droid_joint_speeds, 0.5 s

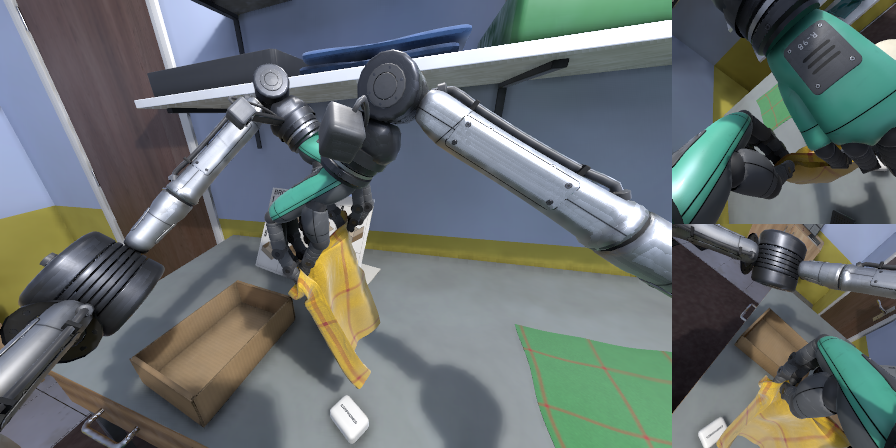R joints 101 2 -57 85 91 -85 -7, 415 168 1089, -1 1 -100, 0 100 1, 0, tips 11 51 119, 22 54 125, 3 60 127, -12 51 122, -28 53 109. L joints 100 38 -49 78 108 -104 -42, 526 153 1111, 1 1 -100, 2 100 1, 0, tips 17 -45 121, 16 -60 125, 3 -57 125, -12 -53 121, -27 -54 110. Torso joints 182. Base. Head 20 12. Camera 183 29 1265, 86 34 -39, 34 -94 -7

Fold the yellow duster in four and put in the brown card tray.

[0.00, 0.01, 0.00, 0.01, 0.00, 0.00, 0.00, 1.00, 0.000, 0.000, 0.000, 0.000, 0.000, 0.000, 0.000, 0.000, 0.000, 0.000, 0.000, 0.000, 0.000, 0.000, 0.000, 0.00, 0.00, 0.00, 0.00, 0.00, 0.00, 0.00, 1.00, 0.000, 0.000, 0.000, 0.000, 0.000, 0.000, 0.000, 0.000, 0.000, 0.000, 0.000, 0.000, 0.000, 0.000, 0.000, 0.000, -0.019, 0.161, -0.052, 0.00, 0.00]
